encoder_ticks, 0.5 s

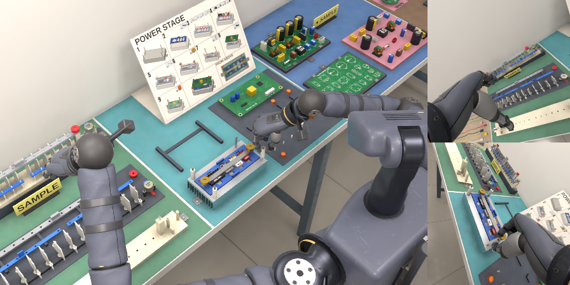R joints 54 49 -53 121 60 -71 20, 490 -122 99, 3 3 -100, 74 68 5, 1, tips 15 35 124, 16 57 126, 6 46 62, -10 43 56, -22 41 51. L joints 98 67 -59 93 74 -97 30, 540 420 353, 0 0 -100, -99 -17 0, 96, tips 15 12 123, 21 -106 124, 4 -106 125, -13 -107 122, -28 -104 102. Torso joints 628. Base. Camera -208 688 1333, 49 -44 -75, -65 -76 1
2659,2605,1442,3429,2735,1246,2275,1,15,35,124,16,57,126,6,46,62,-10,43,56,-22,41,51,3160,2806,1380,3111,2888,941,2393,96,15,12,123,21,-106,124,4,-106,125,-13,-107,122,-28,-104,102,628,0,0,2048

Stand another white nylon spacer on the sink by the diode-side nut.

2630,2606,1431,3423,2708,1274,2269,0,18,49,119,18,43,120,6,45,62,-10,43,55,-21,41,52,3160,2807,1380,3111,2888,941,2393,96,15,12,123,21,-106,124,4,-106,125,-13,-107,122,-28,-104,102,628,0,0,2048
